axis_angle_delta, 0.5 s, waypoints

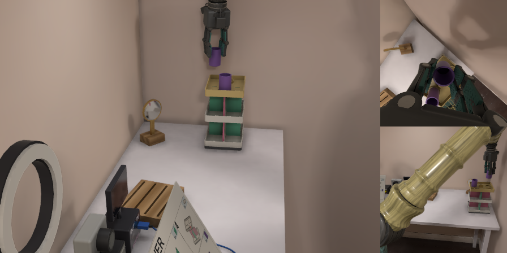R 812 -564 319, 6 -9 -99, -81 -59 0, 40. Base. Camera 280 1058 765, 33 -86 -40, -93 -36 0

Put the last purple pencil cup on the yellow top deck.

position: -4.6 -0.5 -2.4; rotation: 0.00 0.03 1.00 7.9; gripper: 3.8
base: 0.0 0.0 0.0
